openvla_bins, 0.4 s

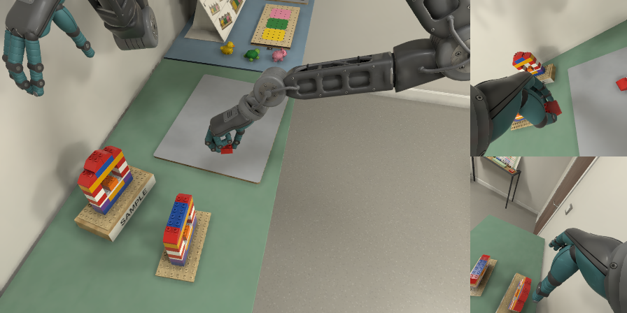R -288 -147 550, 0 64 77, -47 68 -57, 96, tips 15 -12 123, 21 106 124, 4 106 125, -13 107 122. L -24 -30 868, 0 65 76, 100 -6 5, 25, tips 15 -26 124, 23 -66 126, 5 -66 125, -11 -43 56. Base. Camera 800, 0 -64 -77

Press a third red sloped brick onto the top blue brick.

128 128 128 128 128 128 255 128 128 128 128 128 128 128 128 128 128 128 128 92 166 73 128 147 150 27 128 128 128 128 128 128 128 128 128 128 128 128 128 128 128
